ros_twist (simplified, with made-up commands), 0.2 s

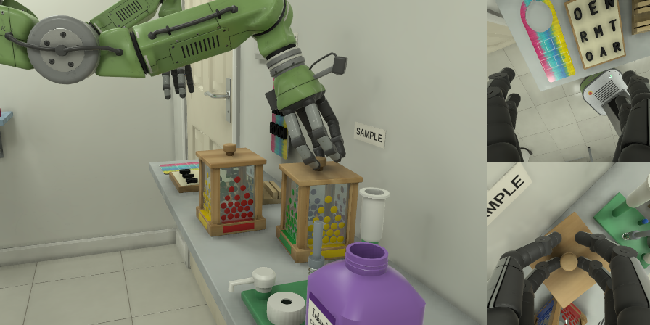R 515 -545 163, 18 -43 -89, -92 -38 0, 15, tips 18 -16 147, 18 15 147, -18 17 147, -18 -17 147. L 616 -1 219, 6 -8 -99, -71 -70 1, 126, tips 18 74 147, 18 -74 147, -18 -74 147, -18 74 147. Camera -69 -959 333, 67 70 -25, 72 -69 1

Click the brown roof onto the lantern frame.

right_twist: {linear: {x: 0.000, y: 0.002, z: -0.043}, angular: {x: 0.00, y: 0.00, z: 0.00}}
right_gripper: {position: 0.015}
right_thumb: {thumb_x: 0.000, thumb_y: 0.000, thumb_z: 0.000}
right_index: {index_x: 0.000, index_y: 0.000, index_z: 0.000}
right_middle: {middle_x: 0.000, middle_y: 0.000, middle_z: 0.000}
right_ring: {ring_x: 0.000, ring_y: 0.005, ring_z: 0.000}
left_twist: {linear: {x: -0.003, y: 0.001, z: 0.002}, angular: {x: 0.00, y: 0.00, z: 0.00}}
left_gripper: {position: 0.126}
left_thumb: {thumb_x: 0.000, thumb_y: 0.000, thumb_z: 0.000}
left_index: {index_x: 0.000, index_y: 0.000, index_z: 0.000}
left_middle: {middle_x: 0.000, middle_y: 0.000, middle_z: 0.000}
left_ring: {ring_x: 0.000, ring_y: 0.000, ring_z: 0.000}
